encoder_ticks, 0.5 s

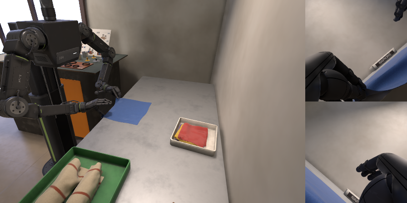R joints 7 41 -79 106 -94 -58 119, 361 -53 842, 78 31 -54, 50 20 84, 81, tips 12 -11 103, 18 89 104, 3 90 105, -11 90 102, -23 88 86. L joints 21 55 -101 106 -92 -69 133, 337 155 811, 72 -31 -62, -57 24 -79, 0, tips 12 -35 106, 18 -43 106, 2 -39 106, -11 -38 102, -23 -39 92. Torso joints 781. Base. Camera 852 -856 1383, -21 85 -48, 97 25 3
2125,2510,1155,3259,974,1384,3397,81,12,-11,103,18,89,104,3,90,105,-11,90,102,-23,88,86,2287,2679,901,3252,1004,1264,3565,0,12,-35,106,18,-43,106,2,-39,106,-11,-38,102,-23,-39,92,781,0,0,2048

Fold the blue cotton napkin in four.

2122,2530,1163,3305,994,1392,3369,81,12,-11,104,18,89,104,3,90,105,-11,90,102,-23,88,86,2287,2679,901,3252,1005,1264,3565,0,15,-64,93,16,-26,98,4,-32,102,-11,-38,102,-23,-40,92,781,0,0,2048
